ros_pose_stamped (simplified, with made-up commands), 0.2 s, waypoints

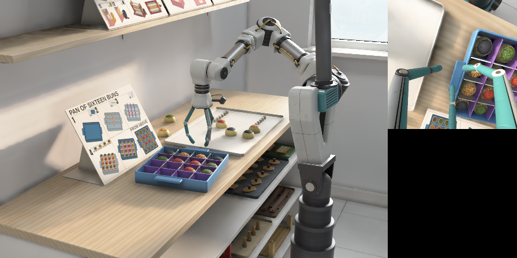R 485 14 74, 0 1 -100, 2 100 1, 56, tips 0 -35 199, 29 17 199, -30 17 199. Base. Camera -609 1709 821, 53 -79 -33, -83 -55 0
pose: {position: {x: 0.4847, y: 0.0138, z: 0.0737}, orientation: {x: -0.009, y: -1.000, z: -0.003, w: 0.001}}
gripper: {position: 0.0557}
thumb: {thumb_x: 0.0000, thumb_y: -0.0346, thumb_z: 0.1992}
index: {index_x: 0.0293, index_y: 0.0170, index_z: 0.1991}
middle: {middle_x: -0.0297, middle_y: 0.0171, middle_z: 0.1994}
base: {forward: 0.0000, left: 0.0000, turn_left: 0.000}

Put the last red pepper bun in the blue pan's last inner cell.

pose: {position: {x: 0.5081, y: -0.0537, z: 0.0727}, orientation: {x: -0.009, y: -1.000, z: 0.001, w: 0.001}}
gripper: {position: 0.0558}
thumb: {thumb_x: 0.0000, thumb_y: -0.0348, thumb_z: 0.1993}
index: {index_x: 0.0295, index_y: 0.0171, index_z: 0.1991}
middle: {middle_x: -0.0293, middle_y: 0.0175, middle_z: 0.1994}
base: {forward: 0.0000, left: 0.0001, turn_left: 0.000}
